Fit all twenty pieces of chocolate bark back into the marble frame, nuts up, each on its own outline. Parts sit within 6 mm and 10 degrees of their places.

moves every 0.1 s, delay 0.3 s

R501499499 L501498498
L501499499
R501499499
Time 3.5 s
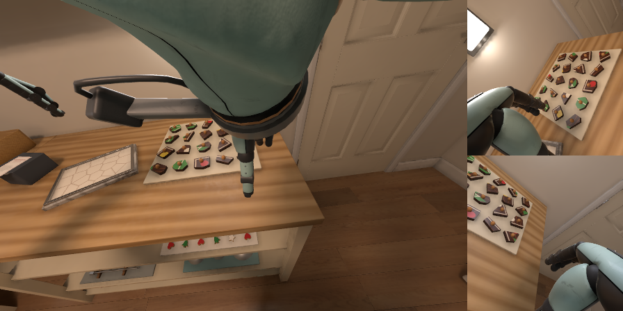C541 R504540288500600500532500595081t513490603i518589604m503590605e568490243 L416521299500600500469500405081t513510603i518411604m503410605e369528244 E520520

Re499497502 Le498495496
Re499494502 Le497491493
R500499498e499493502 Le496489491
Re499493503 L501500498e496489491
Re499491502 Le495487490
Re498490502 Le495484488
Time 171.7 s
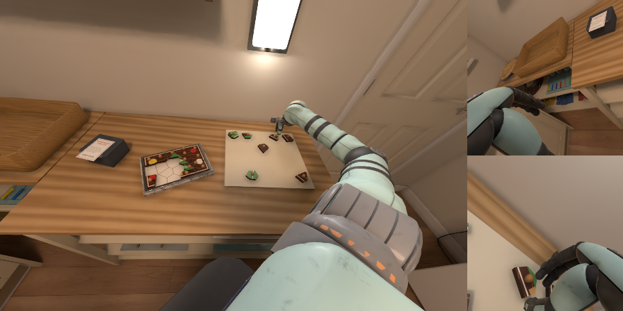C547 R575623409499600499519501598024t513521605i520557605m505558605e597574317 L371569216500600500567500425081t513510603i518411604m503410605e409536129 E458542

R519511509
R510510504
R504507502500501500500
hold
hold
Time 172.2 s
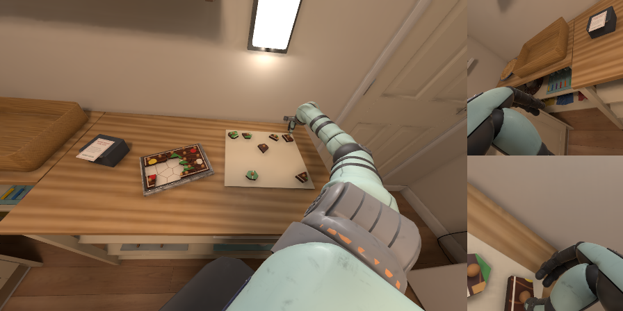C547 R591628417500600500526500597024t513521605i520557605m505558605e591577321 L371569216500600500567500426081t513510603i518411604m503410605e409536128 E458542

hold
hold
hold
R499498498
hold
hold
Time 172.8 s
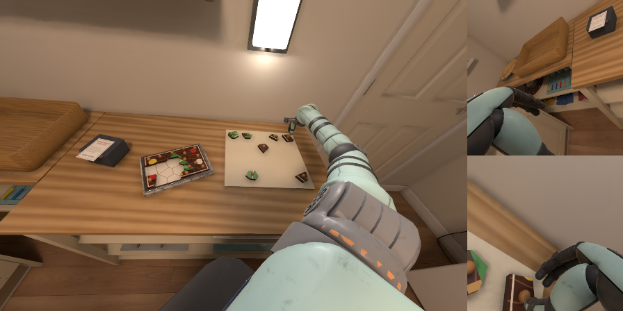C547 R592630417500600500527500596024t513521605i520557605m505558605e591577322 L371569216500600500567500426081t513510603i518411604m503410605e409536128 E458542

hold
R500505499
R500511499
R500512499
R500509499
R500506499
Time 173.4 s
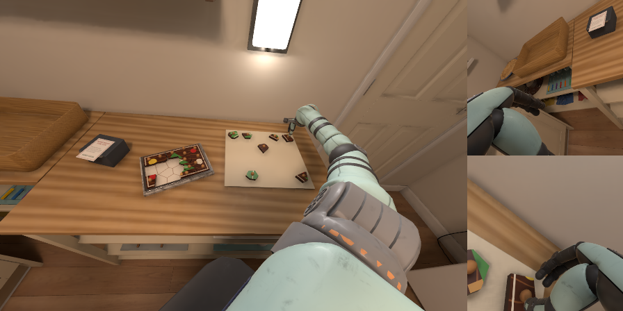C547 R592632417500600500527501596024t513521605i520557605m505558605e590579322 L371569216500600500567500426081t513510603i518411604m503410605e409536128 E458542

R500504499
hold
hold
hold
Rt500502500i500499500m500498500
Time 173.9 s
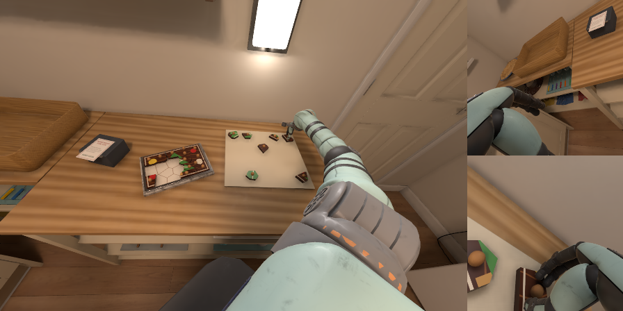C547 R591636417500600500527500596024t513521604i520557605m505558605e588580322 L371569216500600500567500426081t513510603i518411604m503410605e409536129 E458542

Rt500505500i500496500m500496500
hold
Rt500505500i500496500m500496500
Rt500505500i500496500m500496500
Rt500504500i500496500m500496500
Rt500505500i500496500m501500500
Rt500504500m500499500
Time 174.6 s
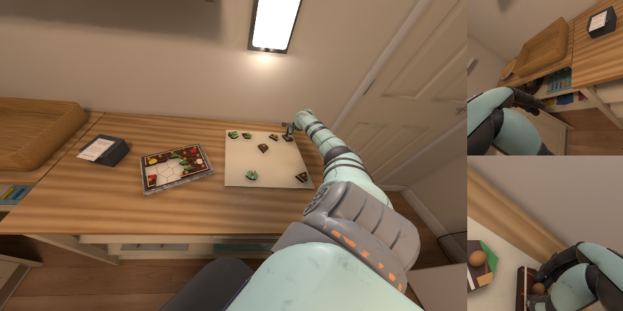C547 R591636417500600500527501596015t513525605i520553605m505553605e588580322 L371569216500600500567500426081t513510603i518411604m503410605e409536129 E458542

Rt500505498i500499499m500498499
Rt501508497i500497499m500495498
R501500499t501510496i499496498m500494497
R501495499m500495498
R501488499
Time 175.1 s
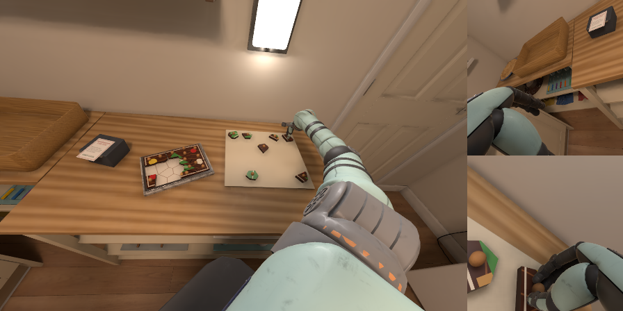C547 R591636417500600500527500596009t513529604i520550605m505552605e588580322 L371569216500600500567500426081t513510603i518411604m503410605e409536129 E458542

R498479498
R494473496
R486473492
R476478489
R466485485500499500500
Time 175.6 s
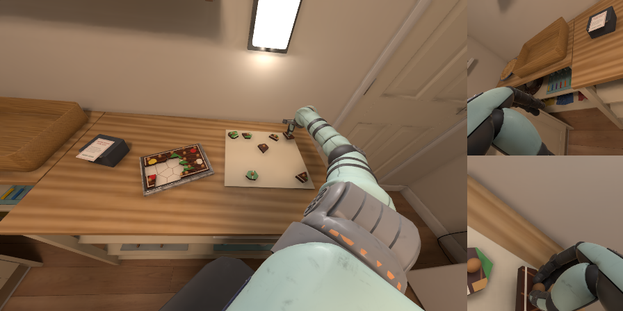C547 R590629417500600500527500596008t513530604i519550605m505551605e592577321 L371569216500600500567500426081t513510603i518411604m503410605e409536128 E458542

R459491481
R454495479500499500500
R451497478
R450498478499499501500
R450499478499498501500
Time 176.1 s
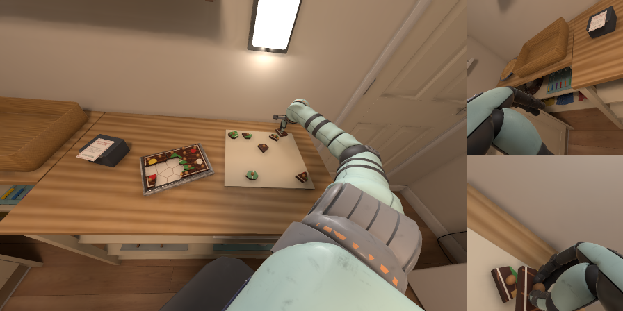C547 R571622408501600501526499597008t513530604i519550605m505551605e596575318 L371569216500600500567500426081t513510603i518411604m503410605e409536128 E458542

R450499478
R450498478
R450499478500499501500
R450499478
R450498478499498500500
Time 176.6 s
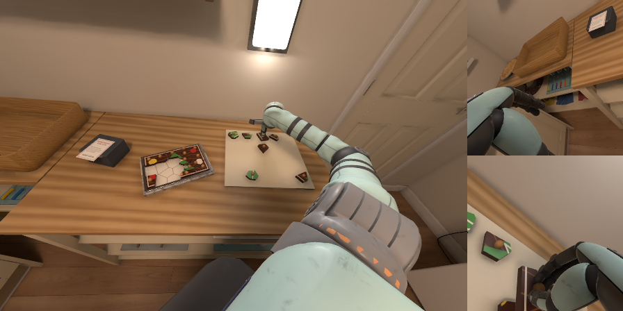C547 R544622397501600500524500597008t513530604i519550605m505551605e591580321 L371569216500600500567500426081t513510603i518411604m503410605e409536128 E458542

R451498479
R451499479
R451499478500499501500
R451498478
R452498478500499500500
